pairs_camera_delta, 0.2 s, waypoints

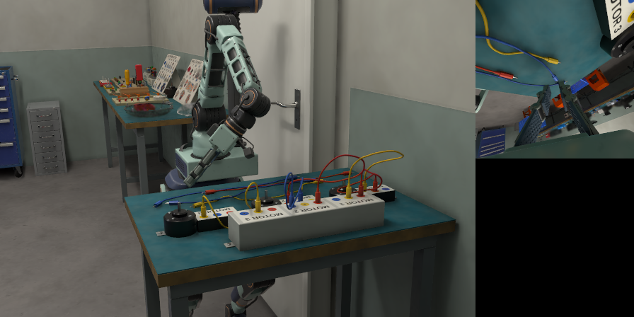R -129 57 1466, -63 75 19, -16 12 -98, 22. Base. Camera 1333, -2 -96 -26

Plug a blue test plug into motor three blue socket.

position x=-3 y=+3 z=+0 rotation rx=+0.8 ry=-0.7 rz=+0.6 | base forward=+0 left=+0 turn_left=+0.0
